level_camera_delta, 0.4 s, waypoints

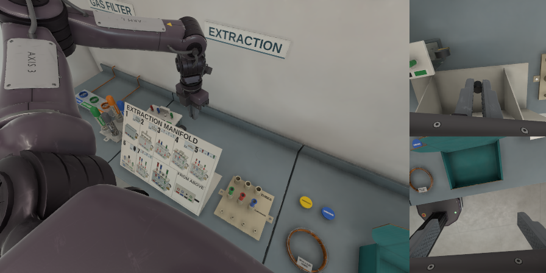R 567 248 -120, 0 100 0, 81 0 -59, 110. L -43 483 479, 0 100 0, 74 0 -67, 11. Base. Head 36 52. Camera 726, 0 79 61, 100 0 0

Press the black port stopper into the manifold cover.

R500500501500500500500 L376531594500498501489 E500500
